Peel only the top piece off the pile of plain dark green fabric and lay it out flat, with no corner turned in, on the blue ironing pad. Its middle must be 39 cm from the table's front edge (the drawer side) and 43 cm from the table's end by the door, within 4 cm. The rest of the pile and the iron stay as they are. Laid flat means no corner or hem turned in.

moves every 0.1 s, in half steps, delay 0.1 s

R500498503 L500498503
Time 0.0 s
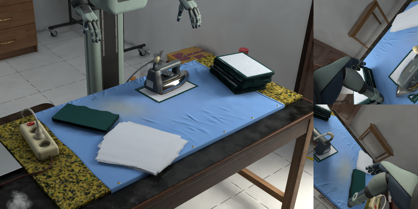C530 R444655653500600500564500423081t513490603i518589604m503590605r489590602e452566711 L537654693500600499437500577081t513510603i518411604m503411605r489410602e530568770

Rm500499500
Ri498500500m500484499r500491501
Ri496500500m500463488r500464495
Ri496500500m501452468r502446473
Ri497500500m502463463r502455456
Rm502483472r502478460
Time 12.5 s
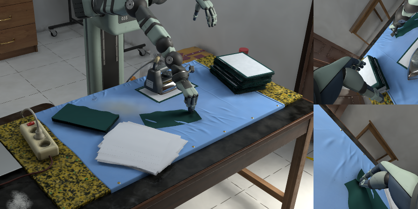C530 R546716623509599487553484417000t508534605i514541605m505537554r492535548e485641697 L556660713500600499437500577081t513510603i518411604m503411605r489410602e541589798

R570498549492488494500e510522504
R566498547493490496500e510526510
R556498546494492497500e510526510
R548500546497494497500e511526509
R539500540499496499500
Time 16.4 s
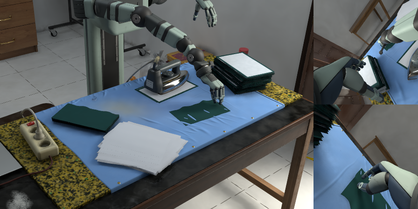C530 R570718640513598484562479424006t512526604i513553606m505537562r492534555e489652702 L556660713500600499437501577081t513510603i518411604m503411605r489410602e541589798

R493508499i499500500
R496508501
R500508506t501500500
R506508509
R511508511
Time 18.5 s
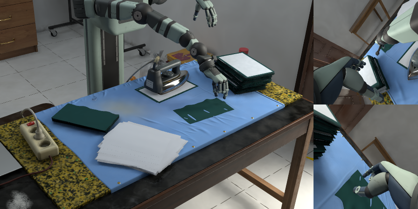C530 R572711644513598484562479424023t515513605i513560606m505537562r492534556e490647705 L556660713500600499437500577081t513510603i518411604m503411605r489410602e541589798

R473426521t499503500e473416496
R469424525
R467422529
R467422527
R476448518
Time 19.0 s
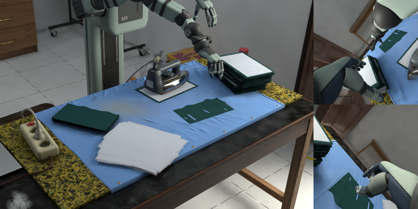C530 R566692649513598483562479424018t513518605i513560606m505537562r492534556e484624705 L556660713500600499437500577081t513510603i518411604m503411605r489410602e541589798

hold
hold
hold
R499498501
hold
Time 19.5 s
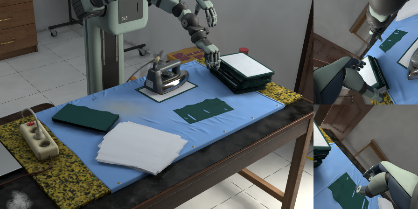C530 R563685651513598484562479424018t513518605i513560606m505537562r492534556e481617707 L556660713500600499437500577081t513510603i518411604m503411605r489410602e541589798

hold
R500498500
hold
hold
hold
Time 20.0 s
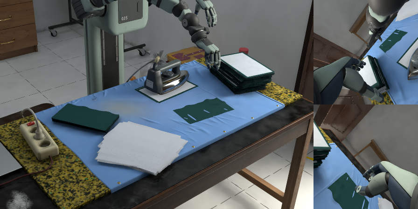C530 R563685651513598484562479424018t513518605i513560606m505537562r492534556e481618707 L556660713500600499437500577081t513510603i518411604m503411605r489410602e541589798

hold
hold
hold
hold
hold
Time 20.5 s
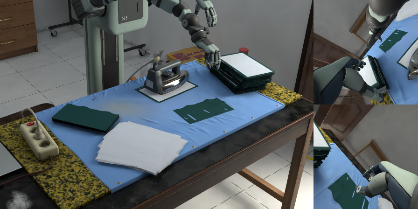C530 R563685651513598484562479424018t513518605i513560606m505537562r492534556e481618707 L556660713500600499437501577081t513510603i518411604m503411605r489410602e541589798

hold
hold
hold
hold
hold
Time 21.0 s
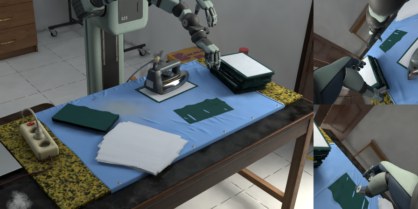C530 R563685651513598484562479424018t513518605i513560606m505537562r492534556e481618707 L556660713500600499437501577081t513510603i518411604m503411605r489410602e541589798

done
